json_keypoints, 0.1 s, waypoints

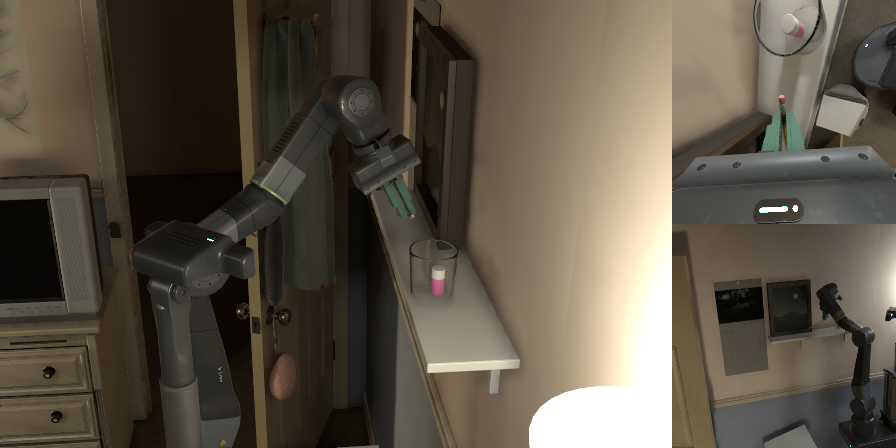R 156 -373 1571, 2 -43 -90, -22 88 -42, 6. Camera -1174 -142 2156, 91 -7 -41, -8 -100 0
{"arm": {"points": [153.8, -322.0, 1679.3, 159.2, -384.7, 1576.3, 153.7, -362.1, 1565.5]}}

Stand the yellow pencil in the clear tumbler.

{"arm": {"points": [105.9, -311.7, 1731.4, 90.0, -388.7, 1640.2, 82.5, -373.0, 1630.4]}}
